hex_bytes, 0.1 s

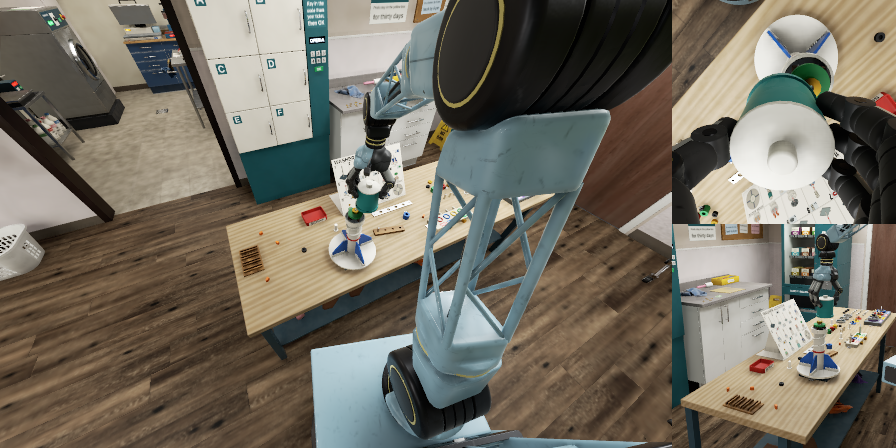R 116 508 633, -1 100 0, -94 -1 35, 74, tips 0 -51 176, 30 36 178, 0 46 178, -30 36 178. Base. Camera 876, 0 73 68, 100 0 0

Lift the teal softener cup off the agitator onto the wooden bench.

7727818587F37F1A1E9D0800800800800800800800800800800800800800800800
